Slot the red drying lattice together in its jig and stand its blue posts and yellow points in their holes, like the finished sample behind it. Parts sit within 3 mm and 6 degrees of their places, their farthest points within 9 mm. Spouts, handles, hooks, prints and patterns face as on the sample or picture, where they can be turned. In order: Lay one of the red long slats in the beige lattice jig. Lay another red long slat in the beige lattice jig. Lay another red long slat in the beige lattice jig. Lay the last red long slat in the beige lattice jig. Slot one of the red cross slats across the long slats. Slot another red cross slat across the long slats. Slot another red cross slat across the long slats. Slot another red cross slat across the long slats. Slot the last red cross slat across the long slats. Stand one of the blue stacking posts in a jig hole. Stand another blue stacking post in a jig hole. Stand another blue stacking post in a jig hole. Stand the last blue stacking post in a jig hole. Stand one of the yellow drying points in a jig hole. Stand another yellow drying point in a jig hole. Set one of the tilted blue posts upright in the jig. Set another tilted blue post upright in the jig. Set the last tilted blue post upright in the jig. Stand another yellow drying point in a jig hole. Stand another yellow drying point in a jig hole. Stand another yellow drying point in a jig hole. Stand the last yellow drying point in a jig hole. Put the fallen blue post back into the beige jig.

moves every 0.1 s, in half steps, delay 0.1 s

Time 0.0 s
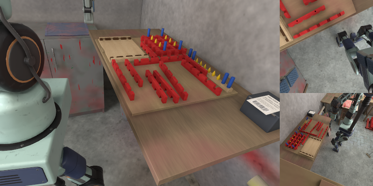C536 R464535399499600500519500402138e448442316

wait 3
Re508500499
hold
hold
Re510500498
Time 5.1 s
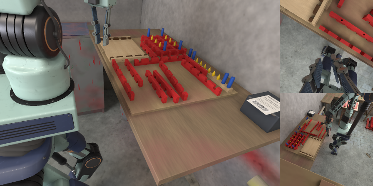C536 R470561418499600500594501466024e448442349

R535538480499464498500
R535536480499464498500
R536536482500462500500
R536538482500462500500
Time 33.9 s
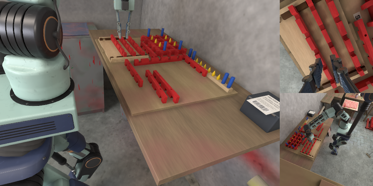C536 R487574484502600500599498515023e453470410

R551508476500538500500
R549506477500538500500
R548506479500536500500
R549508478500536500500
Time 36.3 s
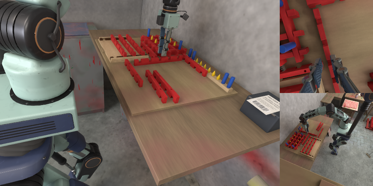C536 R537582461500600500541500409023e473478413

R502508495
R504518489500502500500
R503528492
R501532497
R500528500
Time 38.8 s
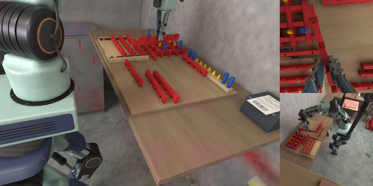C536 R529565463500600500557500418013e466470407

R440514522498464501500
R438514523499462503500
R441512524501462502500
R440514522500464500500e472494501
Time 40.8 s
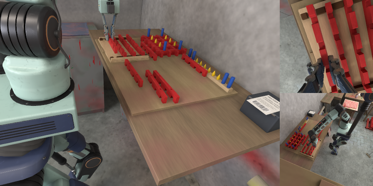C536 R466580486500600500594500535013e446469410

R498508501
R500504500500500500500
hold
hold
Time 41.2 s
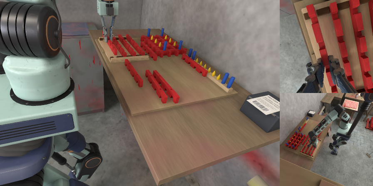C536 R465582486500600501593500537013e447470411

hold
R501500497495500498500e487510510
R500504496489500496500e485516515
R499510498
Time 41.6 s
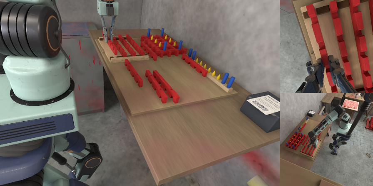C536 R465583486501600498593500537013e445471412

R500514500
R499510503
R498508505
R499510503502500499500
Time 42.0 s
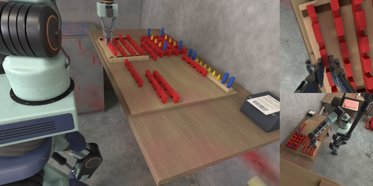C536 R465585486502600496593500537013e445473414

R500512500504500500500
R501514497505500502500
R501514497
R501510497501500502500
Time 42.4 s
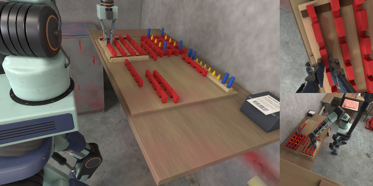C536 R465588486501600499593499537013e445473414

hold
hold
R500504500500500500514
hold
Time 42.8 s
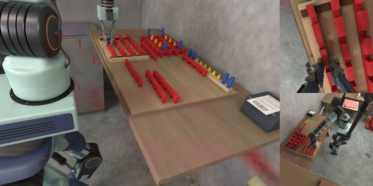C536 R465588486500600499593500537013e446473414

hold
hold
R501490497
R500474500
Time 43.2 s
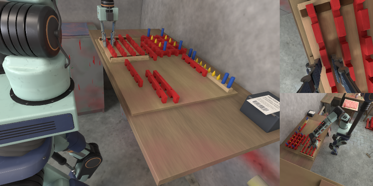C536 R465588486500600499593500537027e446473414

R500450500
R500428500
R500426500
R500442500
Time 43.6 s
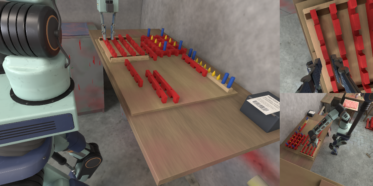C536 R465576486500600500593500537027e446469410

R500464500
hold
hold
hold
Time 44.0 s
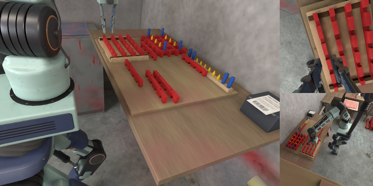C536 R465570485500600500593500537027e446466407

R500500500
hold
B502504500
B506512500
B511521500
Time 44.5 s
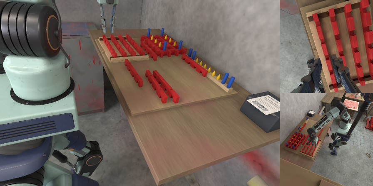C536 R465570486500600500593500537027e446466408

B514527500
B515529500
B514528499
B512524499
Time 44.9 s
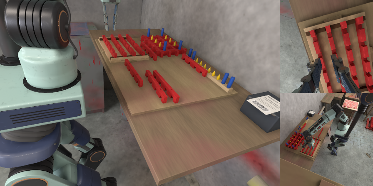C536 R466570500500600499593500537027e447466420

B509518500
B504509500
hold
hold
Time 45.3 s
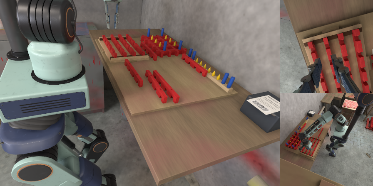C536 R467570507500600499593500537027e448466429

hold
hold
hold
R506502484
R513504466
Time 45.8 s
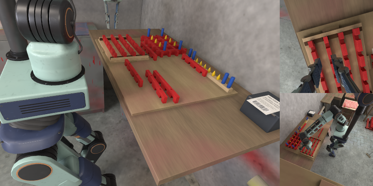C536 R467570506500600499593500537027e448466428

R522506447
R529510431500500500496
R535512415
R538512407
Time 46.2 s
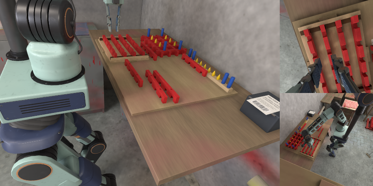C536 R472572496500600500593500537027e449461421

R539512404
R539512404
R538512403
R539512404e508478453
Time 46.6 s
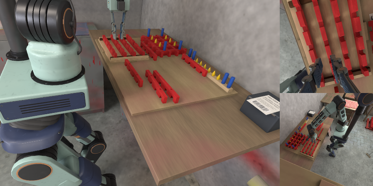C536 R480574475501600500593499537023e453453409

R539514404498498501500e507480456
R538514407e509482457
R540512406e511484456
R539512404e511486456
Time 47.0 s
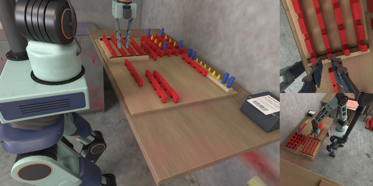C536 R489577455500600500593500538023e455448399

R537512405e511488460
R538512407500500500500e508490464
R533512416
R528510429
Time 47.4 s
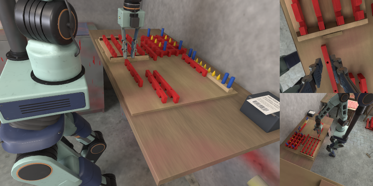C536 R497580434500600501593500538023e457445389

R520506452
R512506468
R506506484
R503506497498500501500
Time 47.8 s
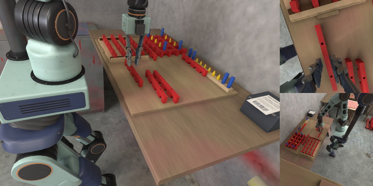C536 R502582422500600501593500538023e458444385

hold
hold
hold
R501508497
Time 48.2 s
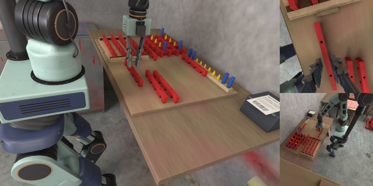C536 R502582422500600500593500538023e459445386

R502516495500502500500
R501522497
R500524500
R500522500
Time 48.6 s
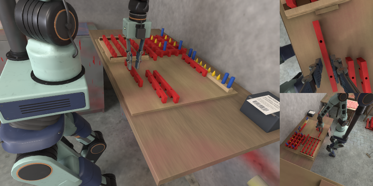C536 R502585421500600500593500537023e460446389

R500516500
hold
R500502500
R500500500500500500476
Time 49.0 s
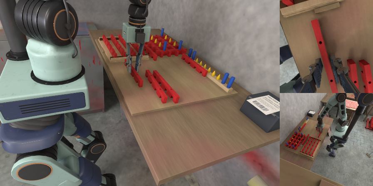C536 R502589421500600500593500537023e462447392

hold
hold
hold
R500498500
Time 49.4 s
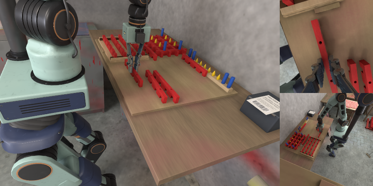C536 R502589421500600500593500537013e462447392

R500488500
R499474503
R496458515500506500500
R492448532499514498500
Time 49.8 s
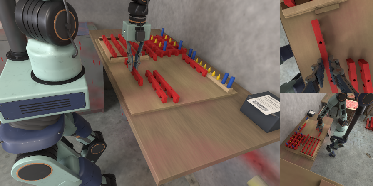C536 R502586421500600500593500537013e461446389

R486460552499524498500
R480478568500532500500
R476492576501536502500
R477498578503536501500
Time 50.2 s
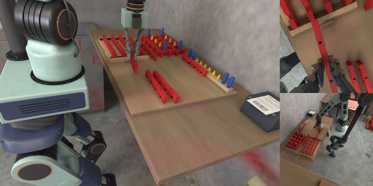C536 R499578432501600500598500521013e457445388

R478500575502536499500
R476500576502536499500
R475500578502536499500e484516548
R477500578502536499500
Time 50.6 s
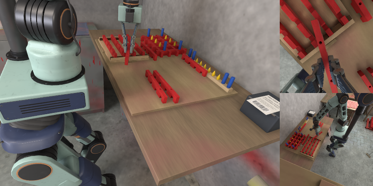C536 R494577448500600500600500493013e456447397

R477500578503538501500
R478500575501536502500
R478498575502534499500
R478498575502536499500
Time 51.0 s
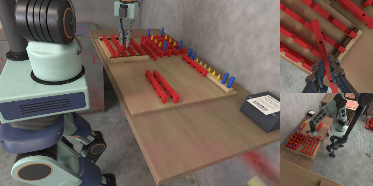C536 R489577465500600500594500466013e453452408

R476500576502536499500
R476500576502536499500
R478500575502536499500e478532545
R478498575503536501500e477536547
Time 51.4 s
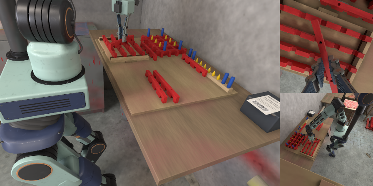C536 R484577482500600500581499442013e449458418

R477500578503536501500
R478500575502536499500
R477500573502536499500
R478500575502534499500
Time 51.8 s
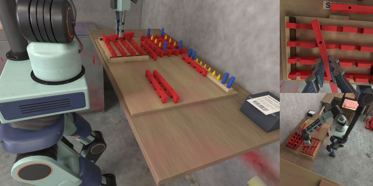C536 R479577498500600500563500422013e444467429

R480500568502530499500
R482500554502526499500
R486500539502520499500
R492500526501512502500
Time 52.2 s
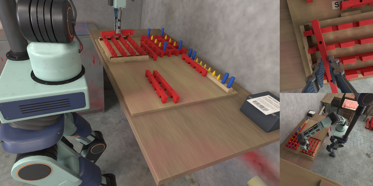C536 R474577513501600500543499410013e442476437

R497502512501506502500
R502504504
hold
R500502500
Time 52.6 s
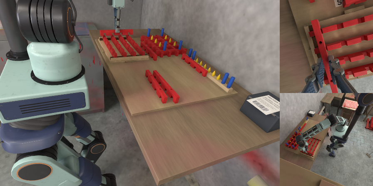C536 R473578516500600500537500407013e442479439

hold
hold
R500502500
R499508498
R499516498
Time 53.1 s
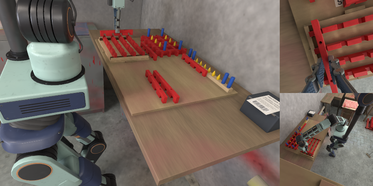C536 R473578516500600500537500407013e442479439

R500520500
R500524500
R500526500
R498526501502500499500
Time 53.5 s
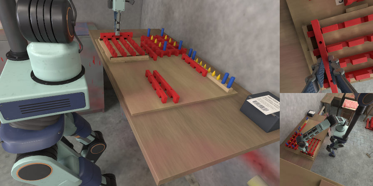C536 R473582516500600500537500407013e443480440

R498524501
R500528500
R498530501
R498534501
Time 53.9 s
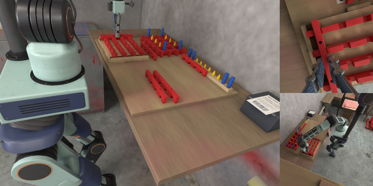C536 R473585516500600501537501407013e443481441

R498538501
hold
hold
R500504500
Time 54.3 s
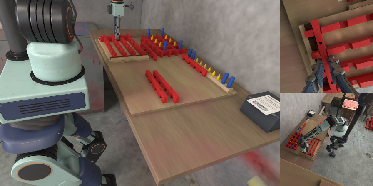C536 R473588516500600501537501407013e443482442

R500498500
R500496500
hold
hold
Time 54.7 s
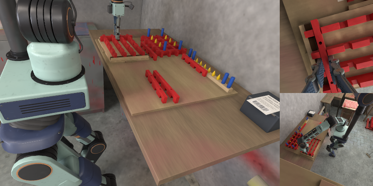C536 R473588516500600501537501407013e443482441

hold
R500498500500500500510
hold
hold
hold
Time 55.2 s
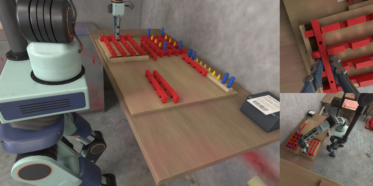C536 R473587516500600501537501407023e443482441

R500498500
R500484500
R500466500
R505446496498496501500e498482486
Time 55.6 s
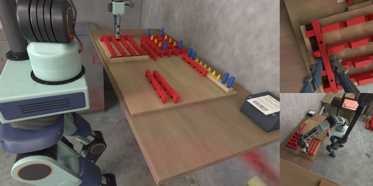C536 R473585516500600501537501407023e443481441

R512436493498488501500e503476481
R524452485500476500500e512476482
R536476478500468500500
R539496474498466501500
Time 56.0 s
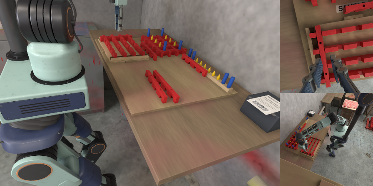C536 R477574514500600501549501413023e444476437

R538504477498464501500
R537508475500462500500
R539508474500462500500
R541508473500464500500
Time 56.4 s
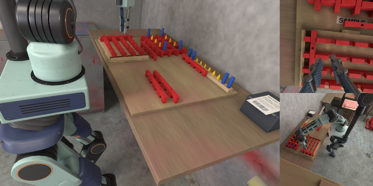C536 R485575508499600501571501430023e449473435

R538508477498464501500
R538506477499464498500
R537508475500464500500
R539508474500464500500
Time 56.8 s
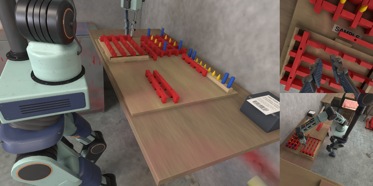C536 R494576503500600501587500452023e455471432

R540508476498464501500
R539506474498464501500
R537506475500464500500
R539508474500464500500
